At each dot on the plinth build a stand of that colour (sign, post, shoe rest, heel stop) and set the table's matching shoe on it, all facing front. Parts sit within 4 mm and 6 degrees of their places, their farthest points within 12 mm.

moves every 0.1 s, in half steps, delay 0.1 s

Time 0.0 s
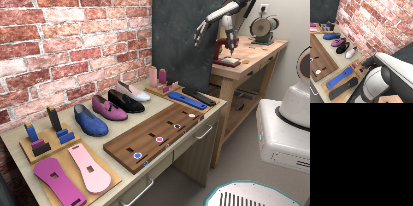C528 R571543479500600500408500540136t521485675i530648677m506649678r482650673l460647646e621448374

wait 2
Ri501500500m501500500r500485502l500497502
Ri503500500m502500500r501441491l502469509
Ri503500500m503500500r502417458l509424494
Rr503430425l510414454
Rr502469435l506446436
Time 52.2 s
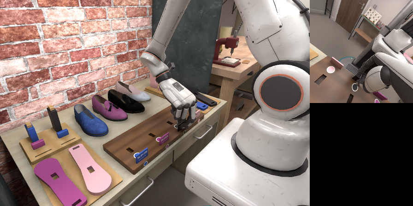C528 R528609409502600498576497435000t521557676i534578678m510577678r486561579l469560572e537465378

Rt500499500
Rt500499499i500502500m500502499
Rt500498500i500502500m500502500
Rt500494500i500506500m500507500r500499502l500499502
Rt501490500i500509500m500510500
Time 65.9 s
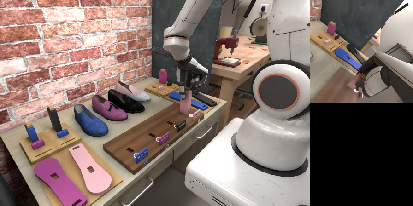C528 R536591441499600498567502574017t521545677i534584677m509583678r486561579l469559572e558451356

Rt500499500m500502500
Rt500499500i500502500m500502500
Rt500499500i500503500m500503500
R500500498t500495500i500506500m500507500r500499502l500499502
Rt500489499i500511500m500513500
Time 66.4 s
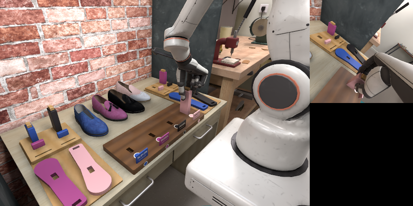C528 R536591441499600498567502574025t521541677i534588678m510588678r486561580l469559572e557451357

Rt500492499r500497508l501497507
Rt500497500r500498506l501499504
R500500500l501498507
Rr500500503l501499506
Rr500500503
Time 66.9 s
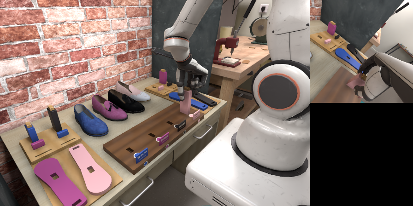C528 R536592441499600498567502574042t521534677i534597678m510598678r486558588l469556581e557451357

R502500498r500500503
Rr500500503l501500502
R502488500t500496500i500505500m499504500r500500503
R500468500
R495456503r500499502
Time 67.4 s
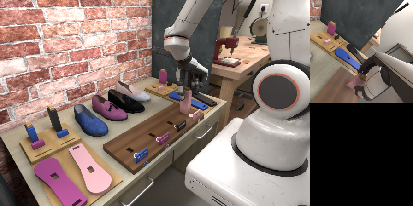C528 R536589442499600498567502574048t521532677i534601678m509602678r486558593l470556585e559450355

R488458508502500502500
R472464525
R452468551502500502500
R446476579501500504500
R454484599501500504500
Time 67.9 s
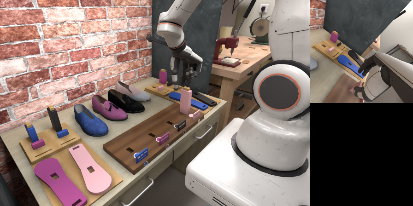C528 R527579452497600500567502574050t521531677i534602678m509602678r486557594l470556585e557451357

R465492615503500503500
R472500621505500503500
R478504624505500503500
R482506625505500503500
R481508627508500502500
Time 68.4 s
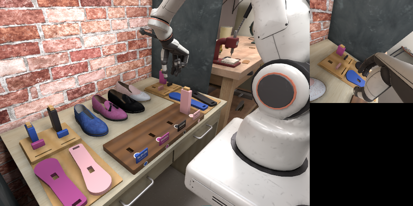C528 R519579485495600501567503574050t521531677i534602678m509602678r486557594l470556585e547462379

R483510627
R483512627508500502500
R487512626
R489510618
R493508611506502501500
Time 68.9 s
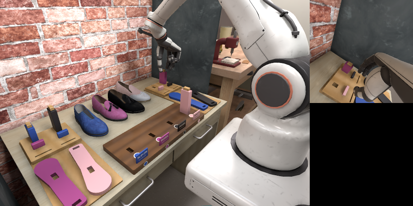C528 R514582519495600503567502574050t521531677i534602678m509602678r486557594l470556585e540483401

R493508592
R495506573506500501500
R499502545
R500498520
hold
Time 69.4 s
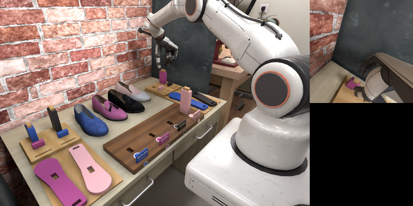C528 R513584536494600504568501574050t521531677i534602678m509602678r486557594l470556585e538501411

R500498498
hold
R500506498t500506500i500496500m500495500
R500524498502500502500
R500542498m500495500
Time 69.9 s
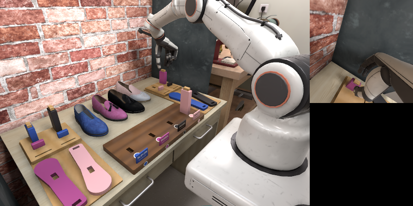C528 R513586536493600505568500574043t521535677i534599678m509599678r486557594l470556585e538501411

R500552498502500500500t500504500i500496500m500495500
R500550498t500504500m500495500
R501538496t500504500i500496500m500495500
R500522498t500504500i500496500m500495500
R500510498t500504500m500495500
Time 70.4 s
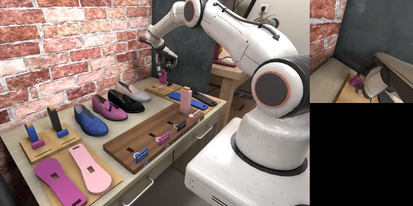C528 R513598536493600506568500574030t521541677i534594678m508591678r486557594l470556585e537505413

Rt500504500i500496500m500495500
Rt500504500i500496500m500495500
Rt500504500m500495500
Rt500505500i500496500m501500500
Rt500499500i500496501
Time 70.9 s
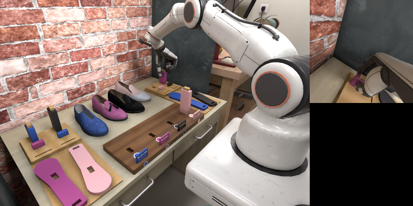C528 R513599536493600506568500574020t522545677i534588678m509586679r486557594l470556585e537505413

Ri500496500
Rt500506498i499499499m499495498l500500499
Rt501519495i498496498m499491497r500501497l500500497
Rt503529491i498491497m499487495r500500496l501500496
Rt503529490i498488496m499486494r500500496l501501496
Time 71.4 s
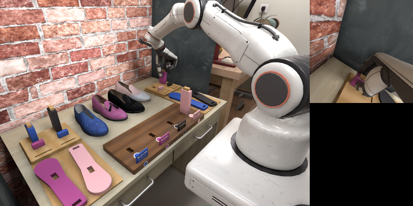C528 R513599536493600506568500574017t522548676i533587678m509586678r486557591l470556582e537505413

Ri498487495r500500496l501501496
Rt502527490m499485493r500500496l501501496
Rr500501496
R501494496r500501496l500501497
hold
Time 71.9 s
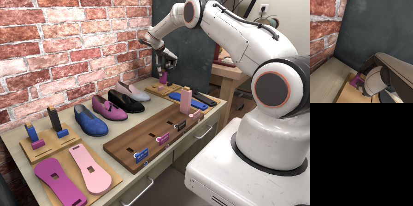C528 R513599536493600506568500574016t522549676i533587677m508586678r486558585l470557577e537505413

Rr499501496l500501497
hold
Rr499501497l500501497
R500496498
R500482498r500502498
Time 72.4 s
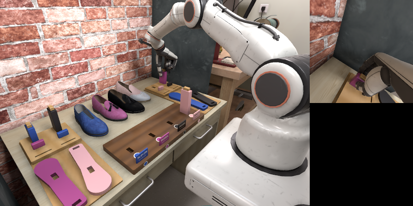C528 R513598536493600506568500574016t522549676i533587677m508586678r486559581l469559573e537505413

R501468496
R499462484
R495464464
R489460436
R485456409
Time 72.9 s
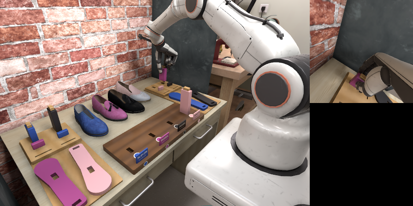C528 R512590529493600507568500574016t522549676i533587677m508586678r486560580l469559572e538493407

R482458390
R484466382498500498500
R485476378
R485484376
R486492374
